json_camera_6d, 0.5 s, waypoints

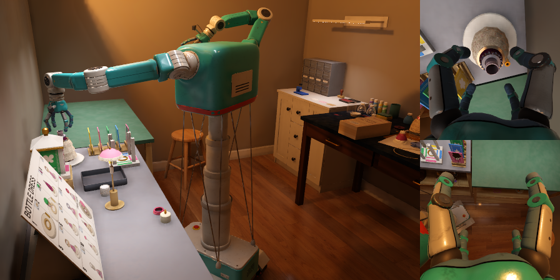R -104 -492 1938, -68 72 13, 20 1 98, 126, tips 0 -73 123, 72 0 123, 0 72 123, -72 0 123. L -684 -59 1572, -3 95 32, -64 23 -74, 81, tips 0 48 123, 47 0 123, 0 -47 123, -48 0 123. Base. Camera 664, 1 -94 -34
{"right": {"position": [-0.104, -0.492, 1.938], "rotation": [-0.705, -0.694, 0.149, 0.200, 0.008, 0.980], "gripper": 0.126, "thumb": [0.000, -0.073, 0.123], "index": [0.072, 0.000, 0.123], "middle": [0.000, 0.072, 0.123], "ring": [-0.072, 0.000, 0.123]}, "left": {"position": [-0.684, -0.059, 1.572], "rotation": [0.770, 0.228, -0.595, -0.637, 0.226, -0.737], "gripper": 0.081, "thumb": [0.000, 0.048, 0.123], "index": [0.047, 0.000, 0.123], "middle": [0.000, -0.047, 0.123], "ring": [-0.048, 0.000, 0.123]}, "base": [0.000, 0.000, 0.000]}

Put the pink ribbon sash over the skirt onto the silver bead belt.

{"right": {"position": [-0.103, -0.492, 1.938], "rotation": [-0.704, -0.694, 0.149, 0.200, 0.007, 0.980], "gripper": 0.126, "thumb": [0.000, -0.073, 0.123], "index": [0.072, 0.000, 0.123], "middle": [0.000, 0.072, 0.123], "ring": [-0.072, 0.000, 0.123]}, "left": {"position": [-0.595, -0.080, 1.492], "rotation": [0.863, 0.143, -0.484, -0.480, -0.065, -0.875], "gripper": 0.082, "thumb": [0.000, 0.048, 0.123], "index": [0.048, 0.000, 0.123], "middle": [0.000, -0.048, 0.123], "ring": [-0.048, 0.000, 0.123]}, "base": [0.000, 0.000, 0.000]}
